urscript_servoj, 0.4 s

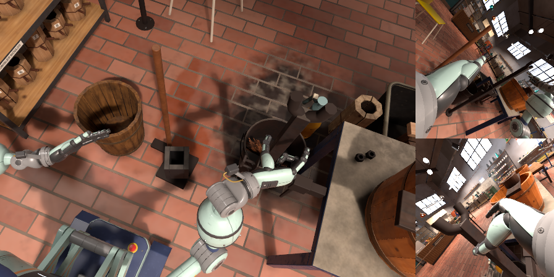R joints 75 32 -6 96 -7 -89 93, 638 -486 1039, 98 -2 -19, 0 -99 12, 58, tips 15 -3 124, 15 96 125, 6 44 74, -10 40 66. L joints 98 64 -102 130 145 9 36, 468 46 800, -10 -100 0, -99 10 3, 28, tips 55 -104 75, 26 -140 101, 5 -154 102, -18 -145 97. Torso joints 14. Camera 291 -354 1719, 39 8 -92, 36 -93 7
servoj([1.3042, 0.5570, -0.1057, 1.6739, -0.1286, -1.5485, 1.6252]) # right
rq_move(102) # right
set_thumb([0.015, -0.003, 0.124]) # right
set_index([0.015, 0.096, 0.125]) # right
set_middle([0.006, 0.044, 0.074]) # right
set_ring([-0.010, 0.040, 0.066]) # right
servoj([1.7121, 1.1158, -1.7725, 2.2757, 2.5291, 0.1584, 0.6301]) # left
rq_move(180) # left
set_thumb([0.055, -0.104, 0.075]) # left
set_index([0.026, -0.140, 0.101]) # left
set_middle([0.005, -0.154, 0.102]) # left
set_ring([-0.018, -0.145, 0.097]) # left
set_torso([0.014])

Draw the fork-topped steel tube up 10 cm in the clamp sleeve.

servoj([1.2941, 0.5335, -0.0627, 1.6447, -0.1319, -1.5079, 1.7479]) # right
rq_move(101) # right
set_index([0.015, 0.097, 0.125]) # right
servoj([1.7156, 1.1159, -1.7738, 2.2758, 2.5311, 0.1579, 0.6304]) # left
rq_move(179) # left
set_index([0.027, -0.143, 0.098]) # left
set_torso([0.013])
